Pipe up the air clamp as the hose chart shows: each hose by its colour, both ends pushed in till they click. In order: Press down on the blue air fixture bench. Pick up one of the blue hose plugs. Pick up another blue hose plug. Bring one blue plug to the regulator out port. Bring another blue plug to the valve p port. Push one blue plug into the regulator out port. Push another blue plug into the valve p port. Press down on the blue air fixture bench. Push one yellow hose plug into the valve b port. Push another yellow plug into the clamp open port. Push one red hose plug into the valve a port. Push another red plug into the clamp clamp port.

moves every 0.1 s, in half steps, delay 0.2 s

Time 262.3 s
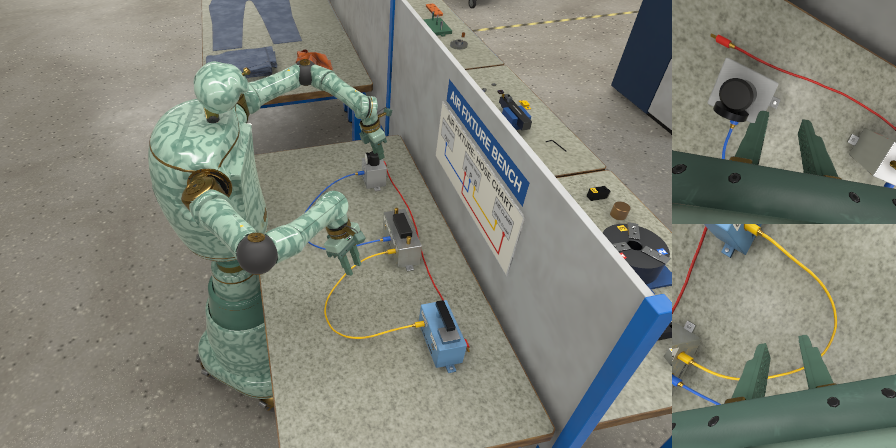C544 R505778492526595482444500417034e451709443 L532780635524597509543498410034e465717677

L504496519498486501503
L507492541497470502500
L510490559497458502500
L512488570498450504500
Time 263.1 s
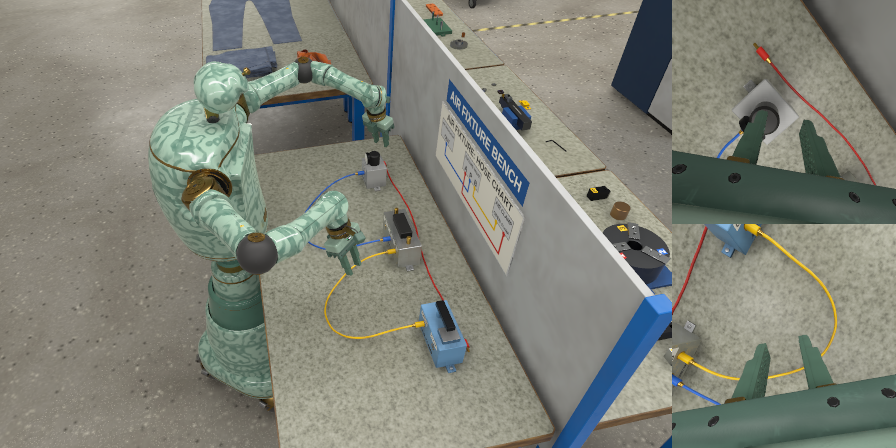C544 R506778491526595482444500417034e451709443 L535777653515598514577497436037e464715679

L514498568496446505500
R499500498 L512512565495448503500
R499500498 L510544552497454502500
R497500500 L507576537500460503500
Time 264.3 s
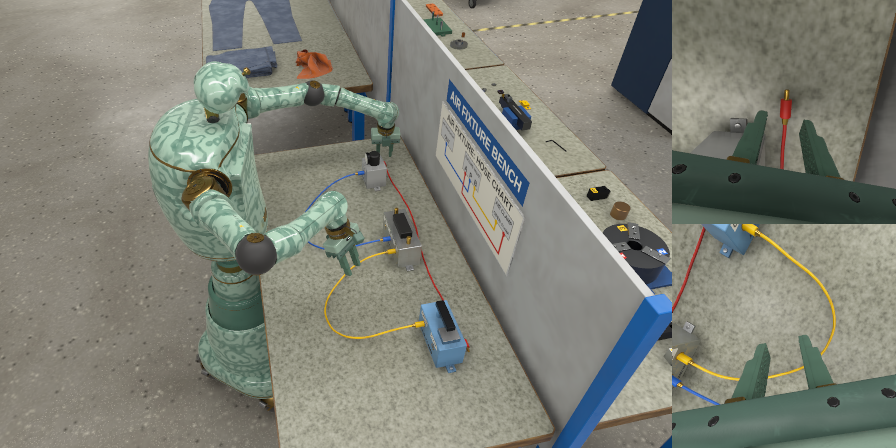C544 R505778491526595482443500418034e450709443 L539810675499599514600500504037e471733668

hold
hold
hold
hold
hold
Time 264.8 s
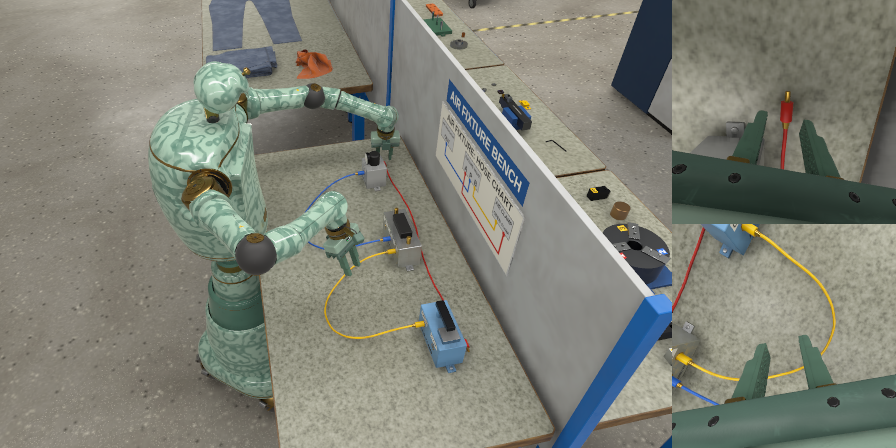C544 R505778491526595482443500418034e450709443 L539813675500599514600500504037e471735667

L501498502
hold
hold
hold
L502514499
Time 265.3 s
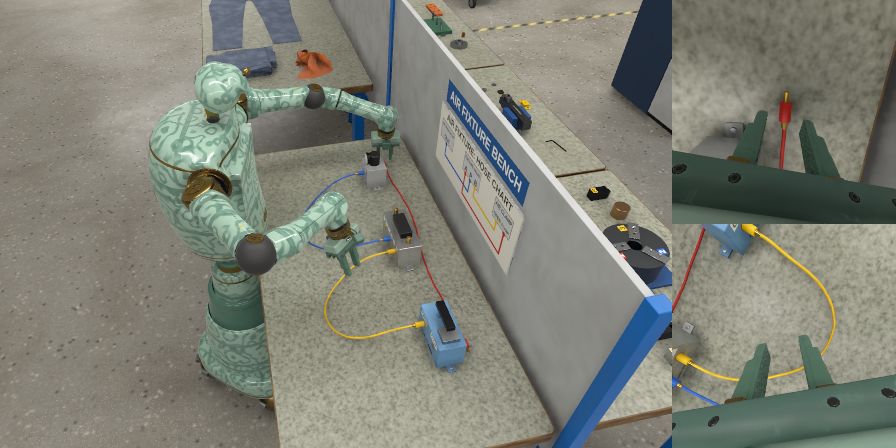C544 R505778491526595482443500418034e450709443 L540812675500599514600500504037e471735666

L503532498500502500500
L503538498
L502536499
L500526500
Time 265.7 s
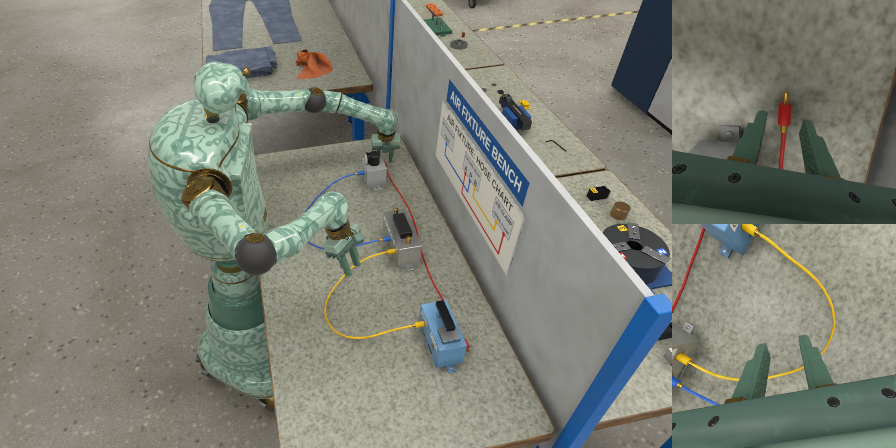C544 R505778491526595482443500418034e450709443 L540817675499599514600500504037e472738664

L500516500
hold
L500502500
hold
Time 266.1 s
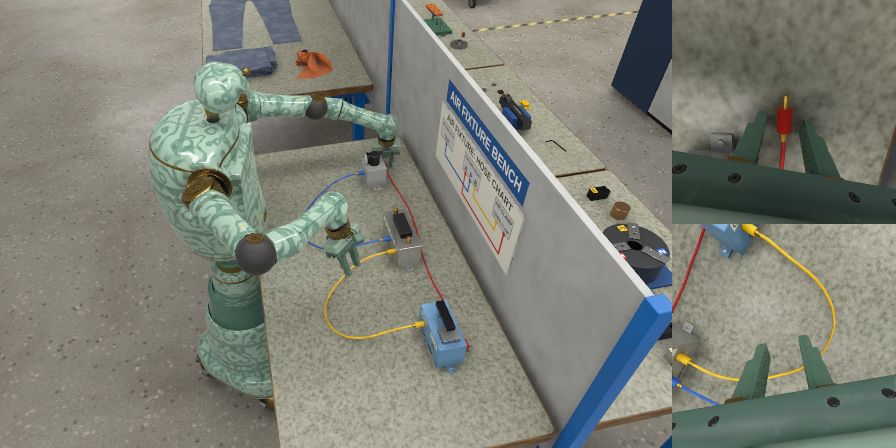C544 R505778491526595482443500418034e450709443 L540822675499599514600500503037e473742659

hold
L500498500500500500463
hold
hold
L497500500
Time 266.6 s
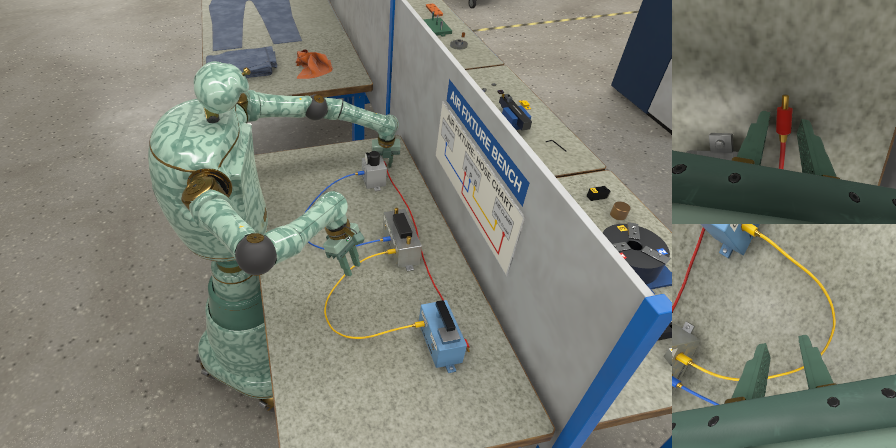C544 R505778491526595482443500418034e450709443 L541822675500599514600500503017e474743659

hold
hold
hold
L500474500
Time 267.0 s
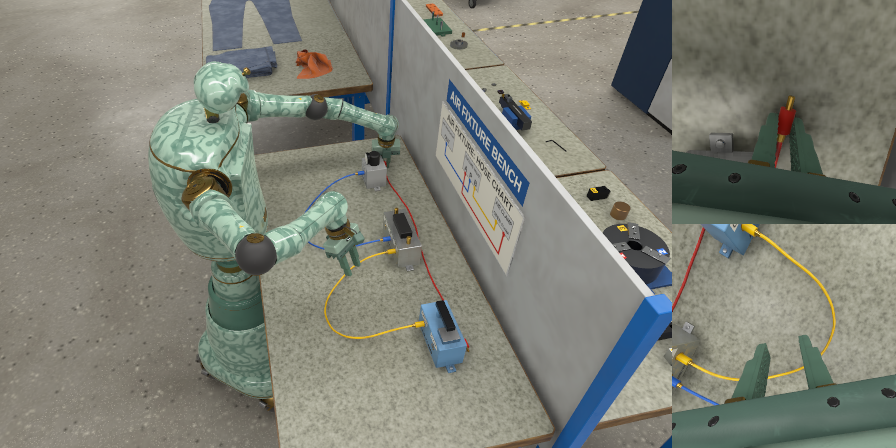C544 R505778491526595482443500418034e450709443 L540822675500599514600500503014e473742659

L501444502e496456532
R498498501 L498418501e496440540
L498406501
L498398501
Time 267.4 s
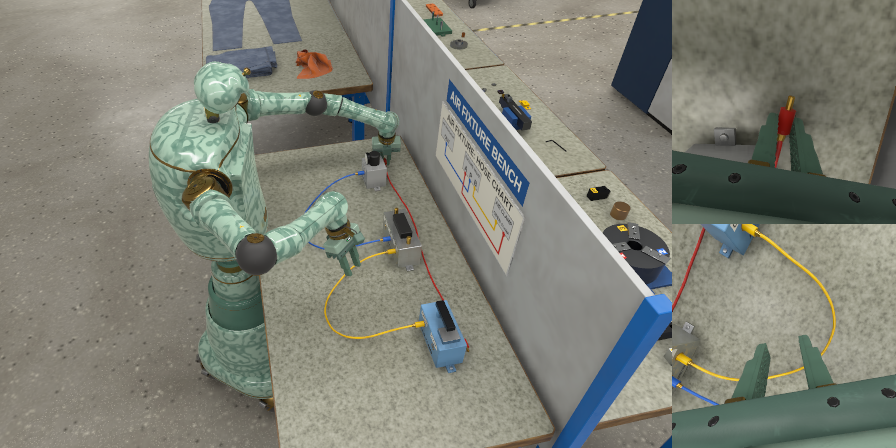C544 R505779491526595482443500418034e450709443 L541817675500599515600500503014e473738663

L498398501
L500398500
L500400500498504501500
L503404500498516501500
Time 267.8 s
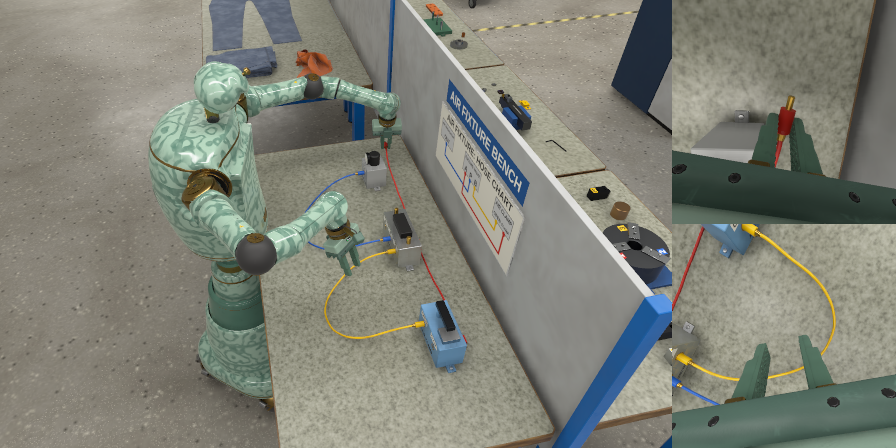C544 R505778491526595482443500418034e450709443 L541796675500599514600499503014e470726670

L508416501500528500500
L514450502501540502500
L518484502501546502500
L520504503500548500500
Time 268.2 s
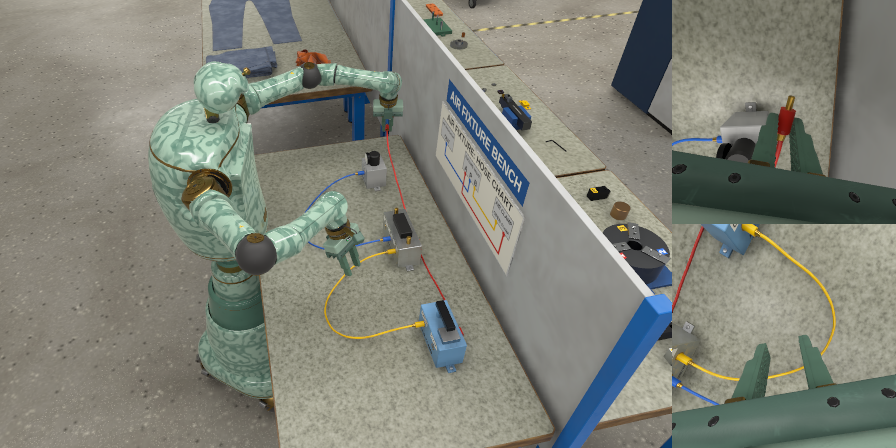C544 R505778491526595482443500418034e450709443 L542776675502599514600499492014e469717672

L518510502499550498500
L514512502499546498500e500504497
L512508504500540497500e503504498
L511506502502532499500e504506495
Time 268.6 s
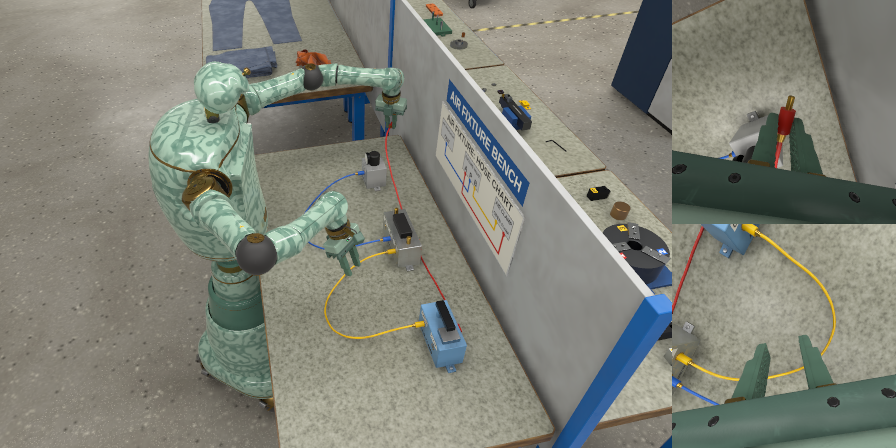C544 R505778491526595482443500418034e450709443 L546775676505599512591500458014e471718670

L508506501500524500500
L504504499500514500500
hold
hold
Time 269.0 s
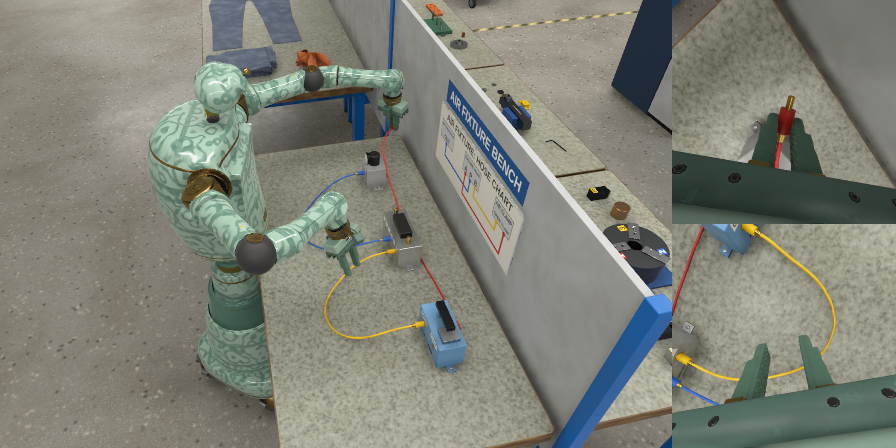C544 R505779491526595482443500418034e450709443 L548777676509599511577500437014e471720669

hold
L498498501 B500500501
B500494508
B500485521
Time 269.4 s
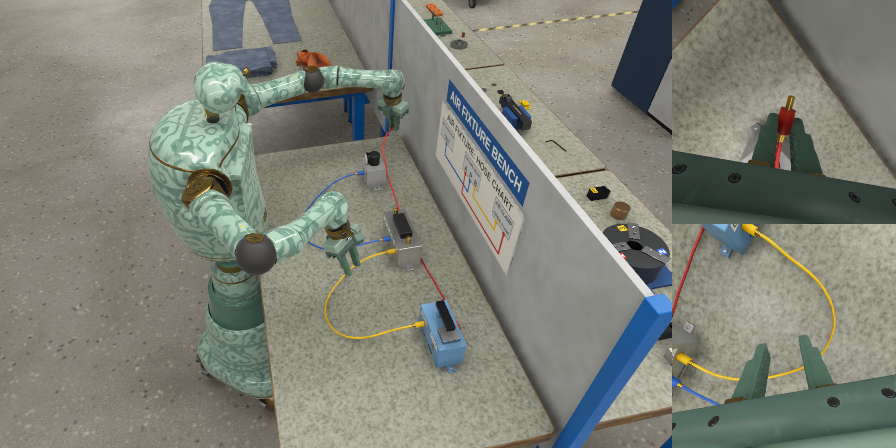C544 R505778491526595482443500418034e450709443 L548777676509599511576500435014e471720669

B500474537
B500464550
B500457560
B500451568
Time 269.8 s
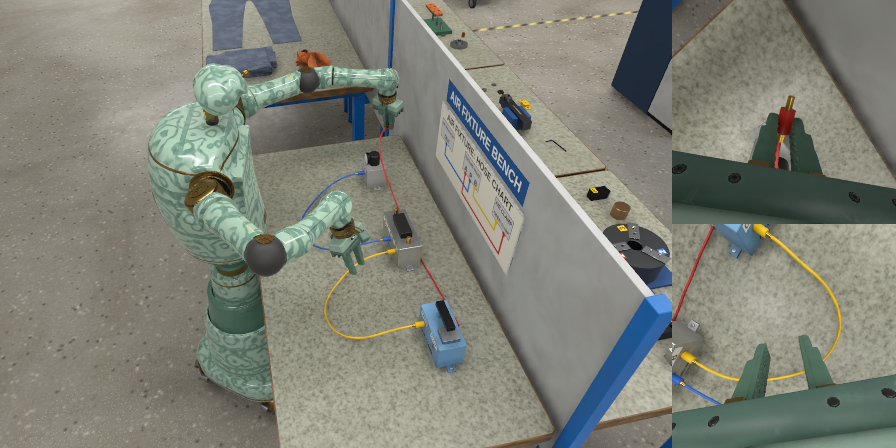C544 R509778492527595484449500414034e458709440 L541778680508599511580500440014e465720667

B501448572
B501448572
B501451568
B501456561
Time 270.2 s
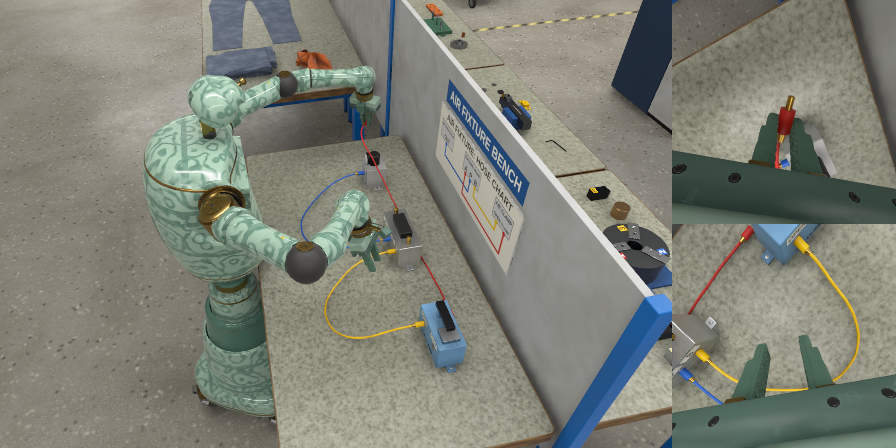C544 R523778496529595489466500406034e483709435 L518777686506599513590500457014e445720659

B500464551
B499474537
B500484522
hold
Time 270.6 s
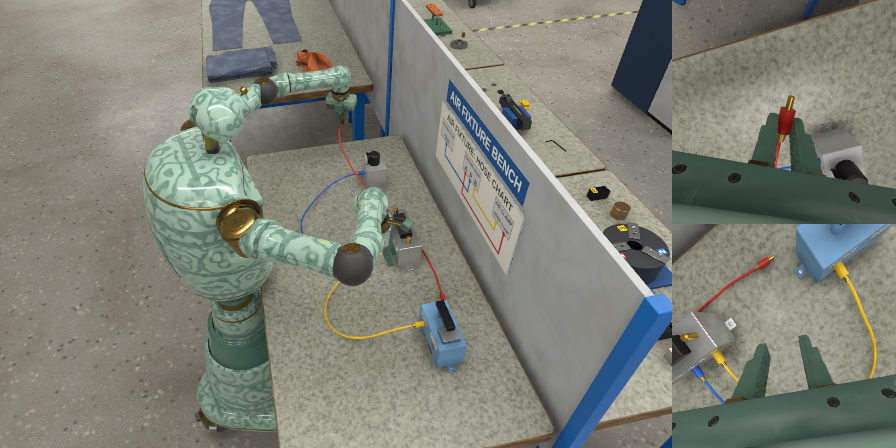C544 R535779501531595495484500401034e506709435 L496777687504599514596500474014e429720648

hold
hold
hold
hold
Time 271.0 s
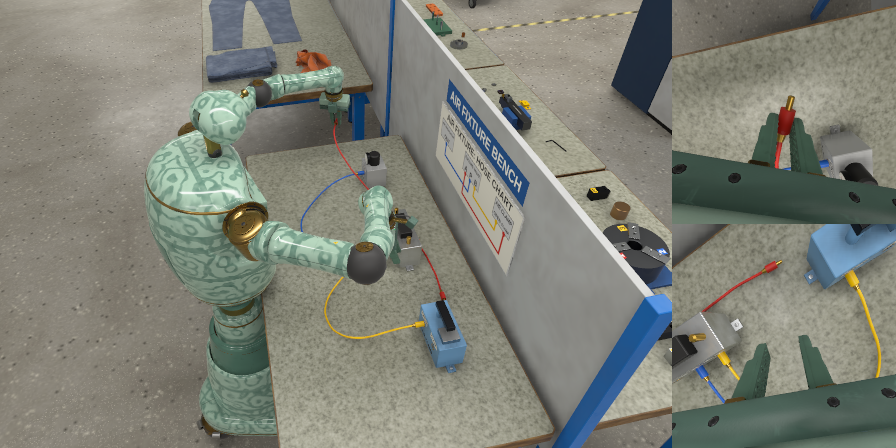C544 R538779503531595496488500401034e511709435 L491777687503599514597500478014e426720645

hold
hold
hold
hold
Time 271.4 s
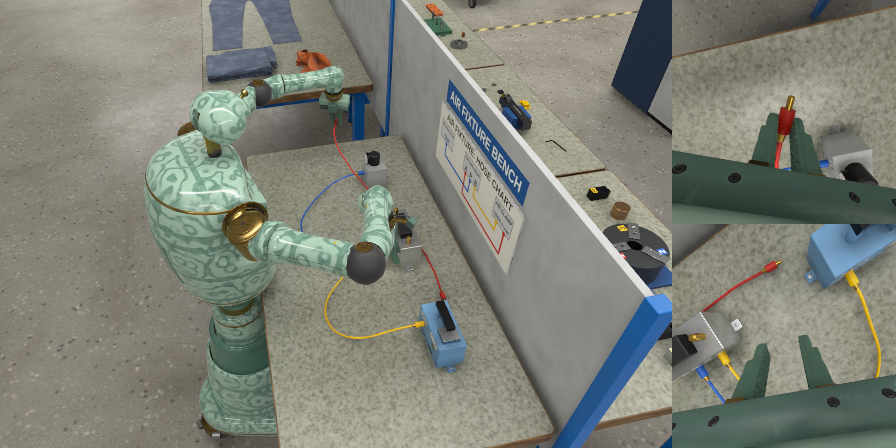C544 R538778503531595496488500401034e511709435 L491777687503599514597500477014e426720645

hold
R516496498500514500500
R532494497500528500500
R545494498501540502500
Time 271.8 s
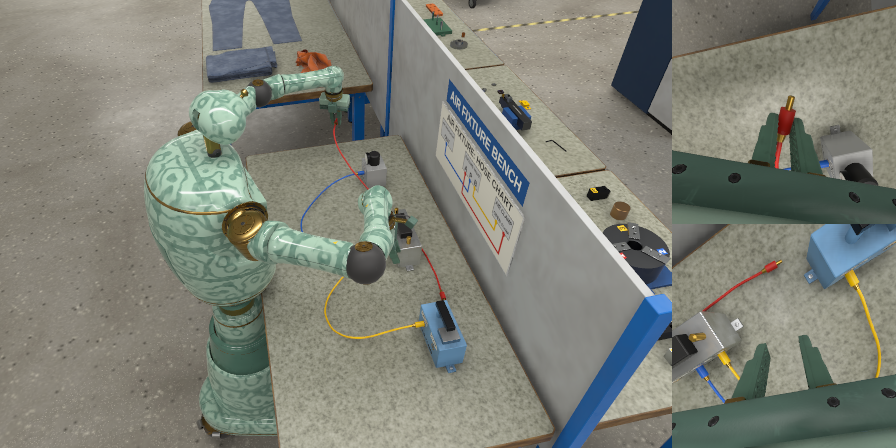C544 R538778503531595496487500401034e511709435 L491777687503599514597500477014e426720645

R554492496501548502500
R558490496500552500500
R557490497502554499500
R555490498502554499500
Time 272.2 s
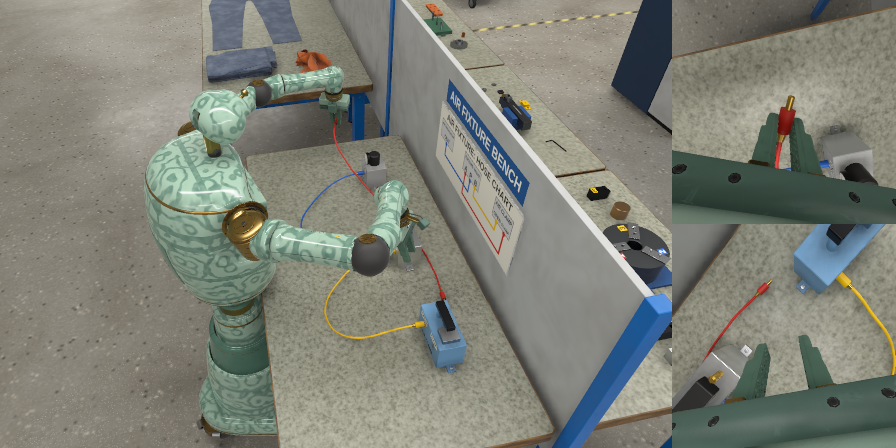C544 R548777502527595487456500410034e514708440 L491777687503599514597500477014e426720645

R554490496500552500500
R555490495500552500500
R555494498502552499500
R553504499502552499500
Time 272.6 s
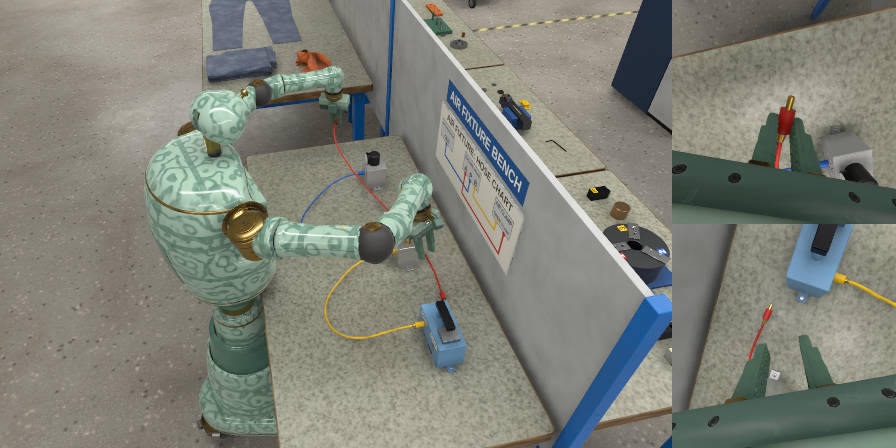C544 R561775502519595477424500435034e517708449 L491777687503599514597500477014e426720645

R549518497500550500500
R539550497500546500500
R526580499502540499500
R514598500500532497500
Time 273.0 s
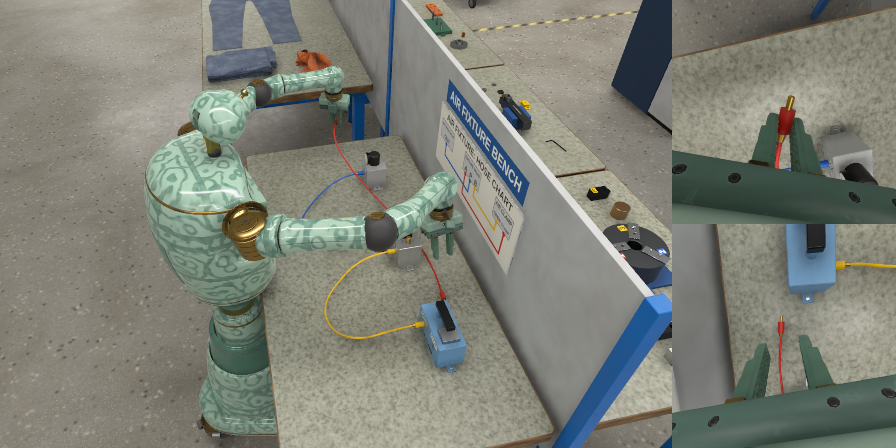C544 R572778501509596472405499468034e520711461 L491777687503599514597500477014e426720645

R506602501500522497500
R502596499499512498500
R499584498
R500568500502500499500
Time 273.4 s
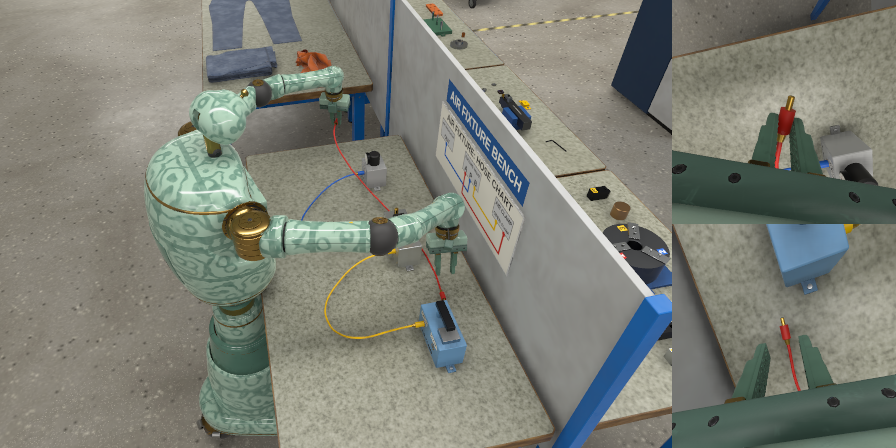C544 R575799501503596471401499490034e521723470 L491777687503599514597500477014e426720645

R500552500502500499500
R499530498
hold
hold
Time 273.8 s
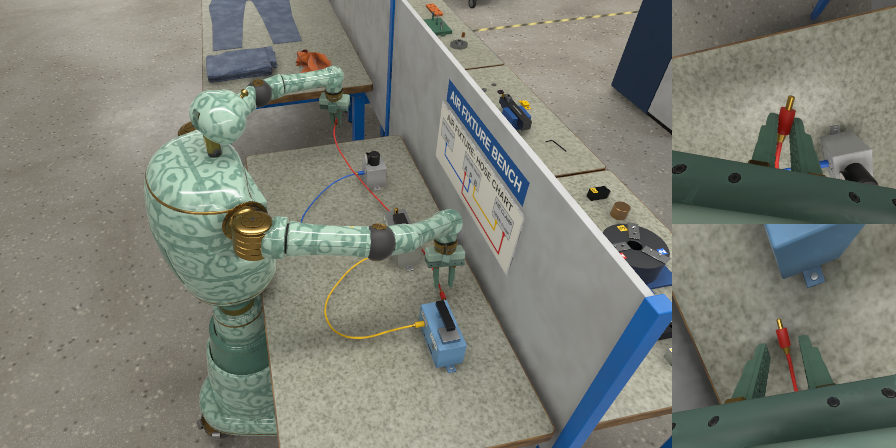C544 R575812501502596471400499491034e521733474 L491777687503599514597500477014e426720645

hold
R501516502500498500500
R504534502500496500500
R501542502
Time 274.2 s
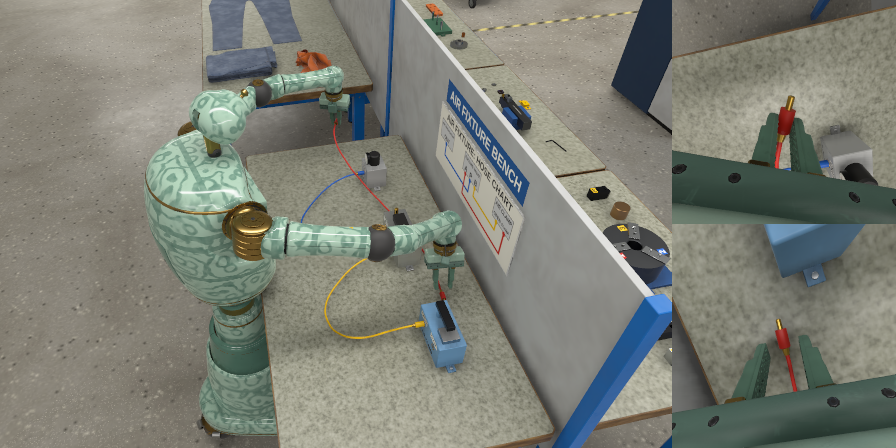C544 R575813501503596471400500490034e521733474 L491777687503599514597500477014e426720645

R500538500
R500528500
R499516498
R500506500
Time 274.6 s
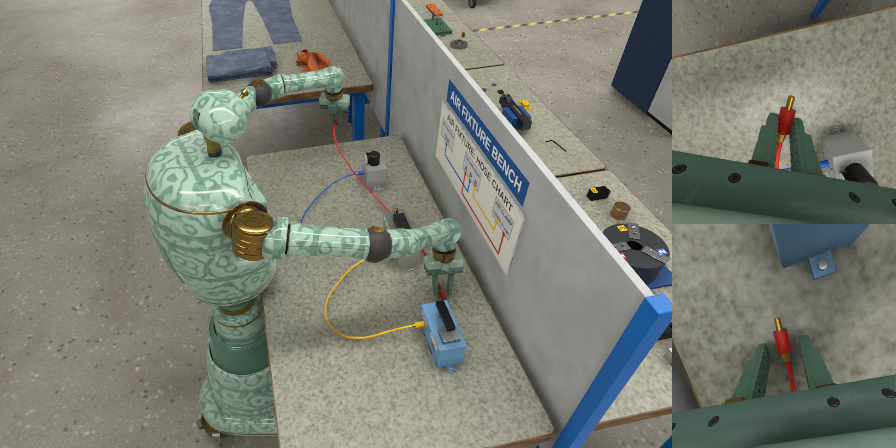C544 R575821501503596471401499489034e519739479 L491777687503599514597500477014e426720645

hold
hold
hold
R499498498502500499466
hold
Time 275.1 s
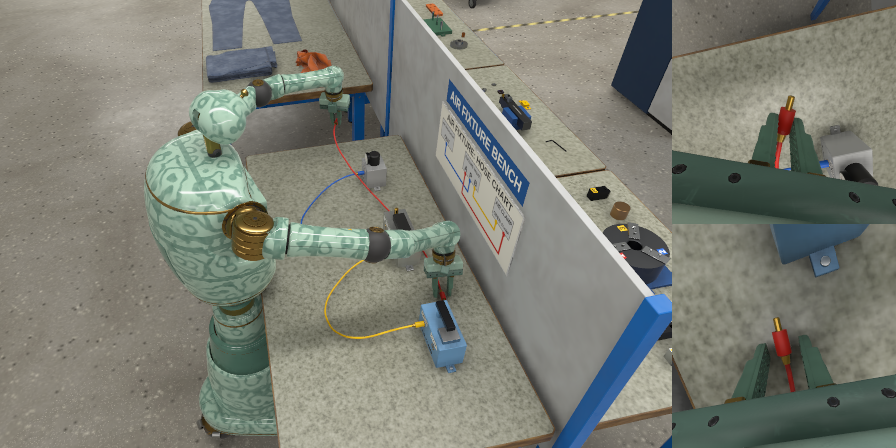C544 R575823502503596471401500489034e519741480 L491777687503599514597500477014e426720645

hold
hold
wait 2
R499472498 L499494498
R499442498 L499490498
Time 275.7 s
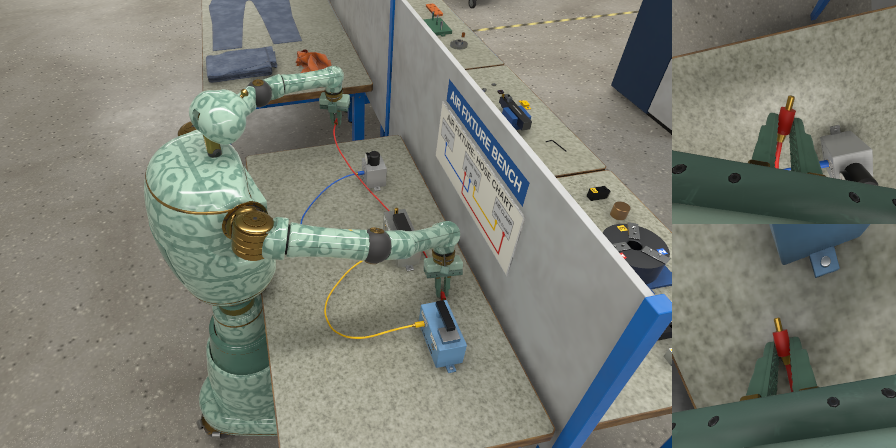C544 R575823501503596472401500489015e519740479 L491777687503599514597500477014e426720645

R499412498 L497486500
R497398500 L497486500
R497390500498500501500 L500486500
R497392500 L500486500
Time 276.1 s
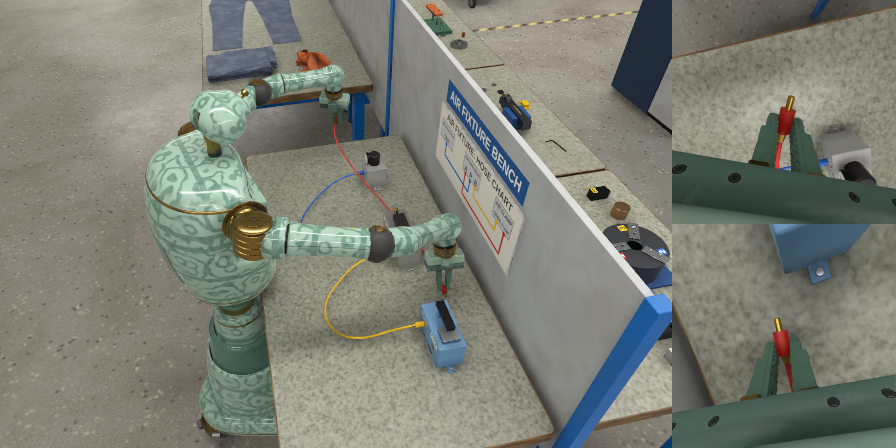C544 R575812501504596472401501489015e521733474 L491776687503599514597500477014e426719646

R498392497 L499484496
R495392489501498502500 L499484491
R489400466501492502500 L501480477500502500500
R481416442498488501500 L504474460500504500500
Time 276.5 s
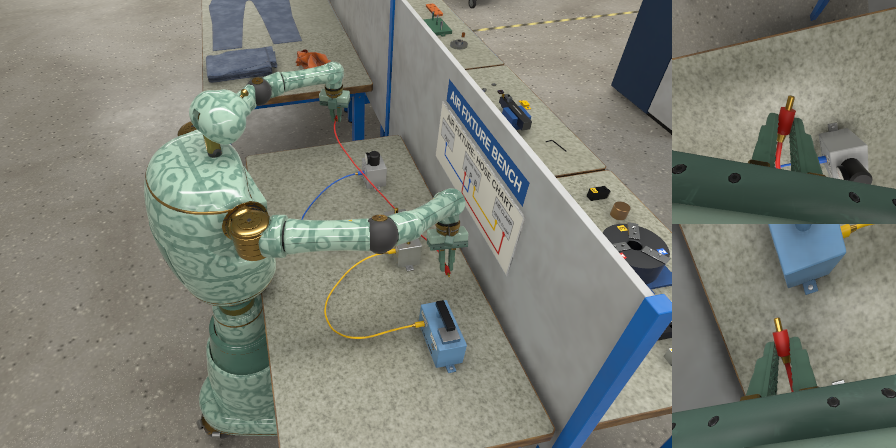C544 R575789501504596471401501488015e521719469 L491773687503599514597500478014e426718645

R477438419498484501500 L509472437500506500500
R473458404498480501500 L512474420500508500500
R472472398500478500500 L512478413498508501500
R470476399498478501500 L513478410498508501500
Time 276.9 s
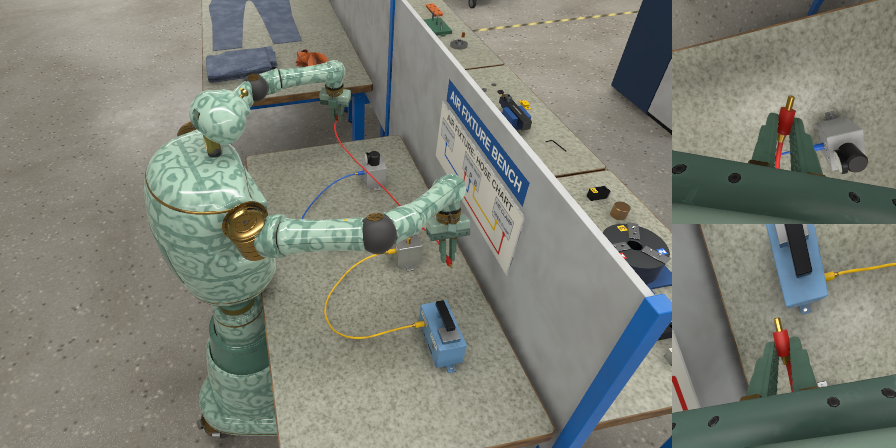C544 R572771491507596472402501480015e518707454 L492768679504599514597500475014e423714647

R470478399498476501500 L513480410498508501500
R470478396500476503500 L514480412498510501500
R470478396500478503500 L514480412498510501500
R470478396498478501500 L514480412500508500500
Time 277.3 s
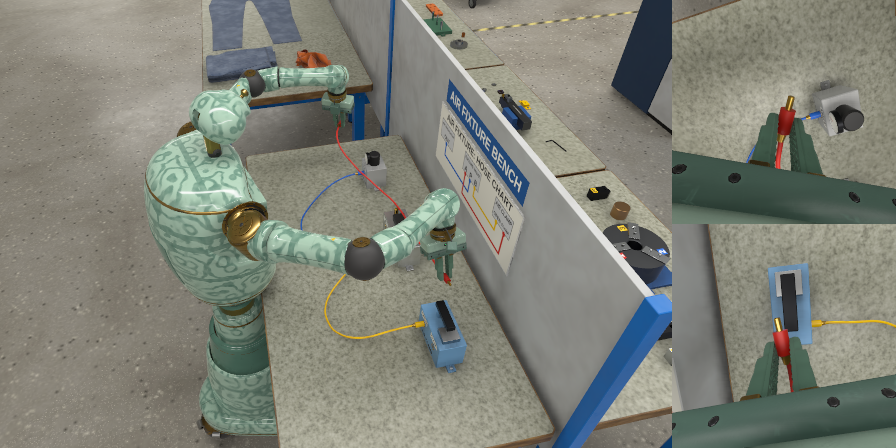C544 R566766469512596473407501463015e509705432 L495764660504599514595500469014e421711647

R469480397498478501500e466516455 L514482412500508500500e518472485
R470480399498476501500e435554433 L512480413498508501500e513480491
R469478397499476498500 L514480412498508501500e525478477
R468480393499478498500 L514480412498508501500e528472473
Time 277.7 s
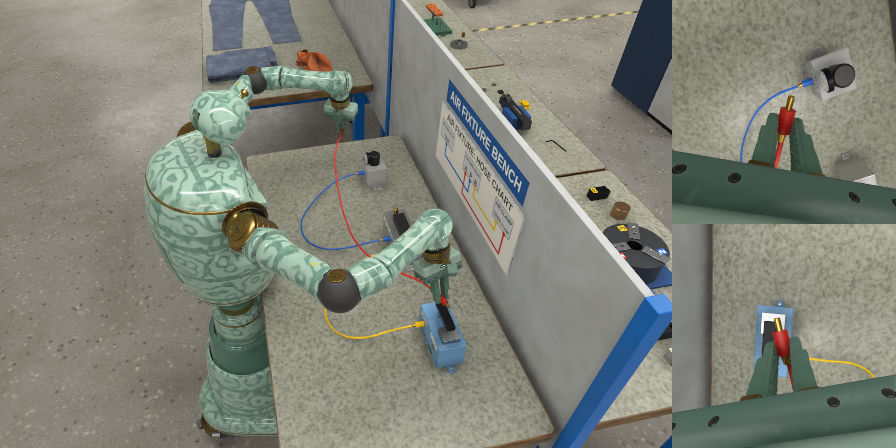C544 R560761447515596475414500449015e496709415 L499760642505599514593500463014e425706644

R470480399498478501500 L513480410500508500500e531476471
R469482397498476501500e444542469 L512484413500510500500e530480469
R468488400498472501500e438526471 L516494415498512501500e536490467
R467502405496468501500e434516473 L518508414497516500500e536498467
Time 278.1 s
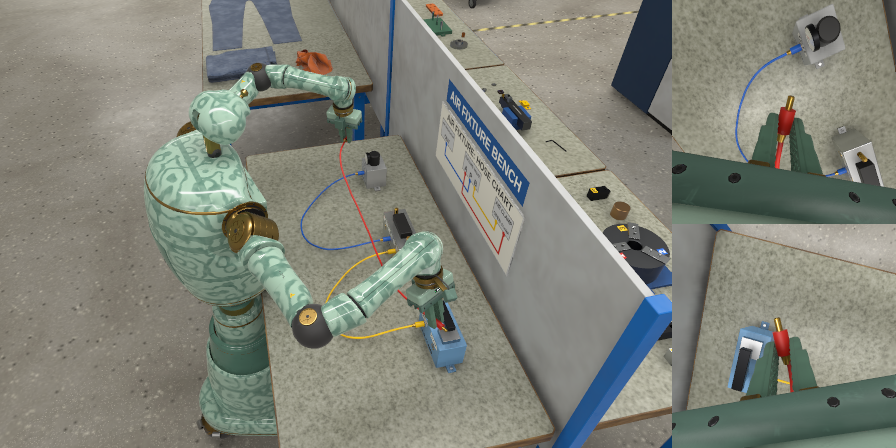C544 R554757426520596479425501434015e482725404 L502756623506599513591500458014e431701639

R476536446497462500500e441514478 L520534417499524498500e538516471
R485568493497456500500e448508483 L523558425499532498500e541540476
R494584529499456498500e462498488 L524578437500536500500
R496588547500460500500e474492491 L523590447499538498500
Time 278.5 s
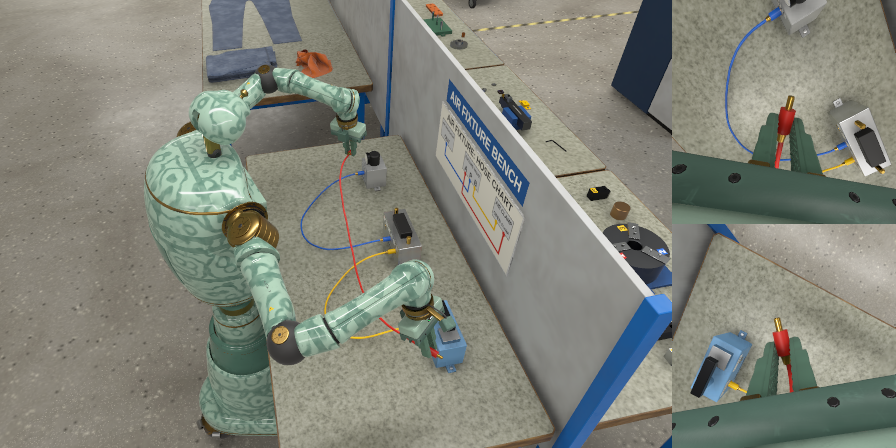C544 R548759409524596483443500418015e469730398 L506758604507599512585500447014e439701632

R495588552500464500500e493488497 L523592452499540498500
R496588554502464499500 L523592452499540498500
R496590554503462500500 L523594452499538498500
R498590553502462499500 L523594452499538498500
